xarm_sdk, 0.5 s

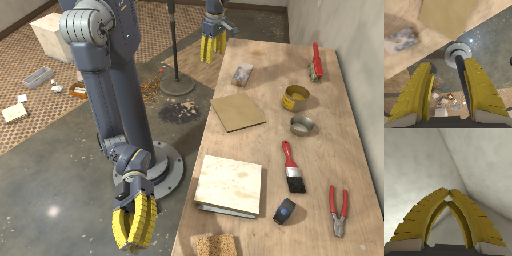R 349 -812 1109, 32 -93 16, 74 35 57, 0. L 449 -55 1090, 0 -2 -100, -49 -87 2, 72. Camera 493 -934 1640, -10 65 -75, 99 14 -1
right.set_servo_cartesian([348.8, -811.5, 1108.6, 74.8, 53.5, 6.7])
right.set_gripper_position(0)
left.set_servo_cartesian([449.0, -54.5, 1090.4, 178.8, -0.8, -29.3])
left.set_gripper_position(552)

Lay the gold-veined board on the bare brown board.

right.set_servo_cartesian([369.0, -800.4, 1088.4, 38.5, 62.5, -14.2])
left.set_servo_cartesian([468.6, -110.9, 1070.5, 170.8, -4.4, -20.1])
left.set_gripper_position(0)
